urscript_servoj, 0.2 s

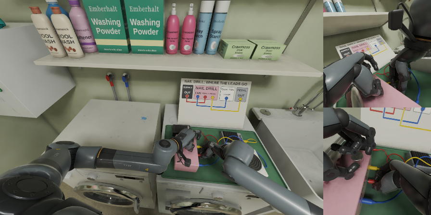R joints 27 57 -58 121 36 -56 82, 481 -78 29, -23 41 -88, 97 -2 -26, 0, tips 20 41 124, 25 63 123, 6 44 75, -13 41 67. L joints 29 48 -70 116 -26 -42 103, 504 -28 97, 34 -46 -82, -87 18 -46, 14, tips 17 -25 106, 26 -68 109, 6 -44 75, -13 -41 66. Torso joints 715. Base. Camera 127 26 628, 71 23 -66, 31 -95 0
servoj([0.4791, 0.9905, -1.0186, 2.1151, 0.6330, -0.9780, 1.4299]) # right
rq_move(255) # right
set_thumb([0.020, 0.041, 0.124]) # right
set_index([0.025, 0.063, 0.123]) # right
set_middle([0.006, 0.044, 0.075]) # right
set_ring([-0.013, 0.041, 0.067]) # right
servoj([0.4986, 0.8398, -1.2299, 2.0325, -0.4580, -0.7301, 1.7895]) # left
rq_move(218) # left
set_thumb([0.017, -0.025, 0.106]) # left
set_index([0.026, -0.068, 0.109]) # left
set_middle([0.006, -0.044, 0.075]) # left
set_ring([-0.013, -0.041, 0.066]) # left
set_torso([0.715])
set_base([0.000, 0.000, 0.0000])

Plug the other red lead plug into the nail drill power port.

servoj([0.4959, 0.9828, -1.0388, 2.1146, 0.6284, -0.9772, 1.4468]) # right
set_thumb([0.025, 0.057, 0.117]) # right
set_index([0.024, 0.050, 0.119]) # right
set_middle([0.006, 0.044, 0.074]) # right
set_ring([-0.013, 0.040, 0.066]) # right
servoj([0.4640, 0.8151, -1.2203, 1.9909, -0.5294, -0.7055, 1.8234]) # left
rq_move(195) # left
set_thumb([0.017, -0.017, 0.107]) # left
set_middle([0.006, -0.044, 0.074]) # left
set_ring([-0.013, -0.041, 0.067]) # left
set_base([0.000, 0.000, 0.0002])
